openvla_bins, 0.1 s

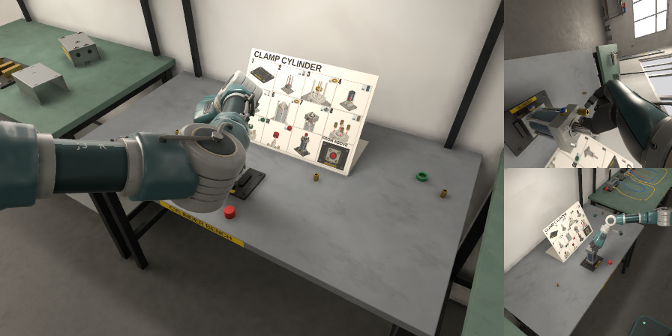R -95 -102 972, 16 29 94, -97 -11 20, 9, tips 15 30 125, 15 64 126, 6 44 74, -10 40 66, -21 39 60. Base. Camera 771, -6 -74 -67

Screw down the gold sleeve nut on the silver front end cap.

128 128 129 130 129 129 5 128 132 128 129 123 128 128 128 128 128 128 128 128 128 128 128 128 128
